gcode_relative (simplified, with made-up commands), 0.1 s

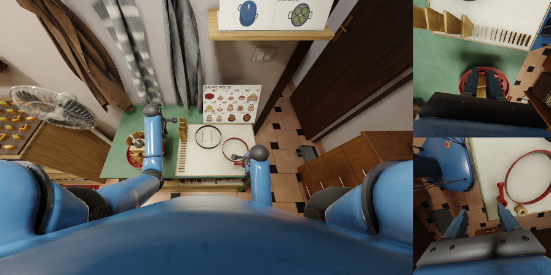R 321 -218 176, 0 0 -100, 100 -3 0, 67. L 524 258 202, 0 1 -100, -100 1 0, 22. Base. Head 0 61. Camera 96 0 936, 49 0 -87, 0 -100 0

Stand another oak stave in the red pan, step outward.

T2 G91 G1 X14.4 Y-21.4 Z-5.0 A-0.1 B0.1 C0.3 S21.8
